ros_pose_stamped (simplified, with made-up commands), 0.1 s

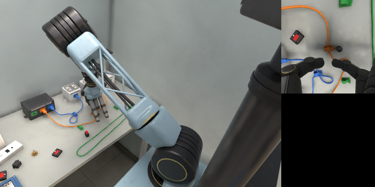R 704 -214 58, 7 -5 -100, -97 22 -8, 18, tips 0 -22 158, 30 125 157, 0 19 160, -30 124 157. Base. Camera -37 425 879, 43 -69 -58, -79 -60 12
pose: {position: {x: 0.7040, y: -0.2138, z: 0.0575}, orientation: {x: -0.623, y: 0.781, z: -0.039, w: 0.012}}
gripper: {position: 0.0182}
thumb: {thumb_x: 0.0000, thumb_y: -0.0221, thumb_z: 0.1576}
index: {index_x: 0.0303, index_y: 0.1247, index_z: 0.1570}
middle: {middle_x: 0.0000, middle_y: 0.0194, middle_z: 0.1601}
ring: {ring_x: -0.0303, ring_y: 0.1244, ring_z: 0.1569}
base: {forward: 0.0000, left: 0.0000, turn_left: 0.000}

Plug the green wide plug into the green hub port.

pose: {position: {x: 0.6975, y: -0.2223, z: 0.0647}, orientation: {x: -0.566, y: 0.819, z: -0.082, w: 0.033}}
gripper: {position: 0.0181}
thumb: {thumb_x: 0.0000, thumb_y: -0.0221, thumb_z: 0.1583}
index: {index_x: 0.0303, index_y: 0.1242, index_z: 0.1573}
middle: {middle_x: 0.0000, middle_y: 0.0202, middle_z: 0.1603}
ring: {ring_x: -0.0303, ring_y: 0.1243, ring_z: 0.1573}
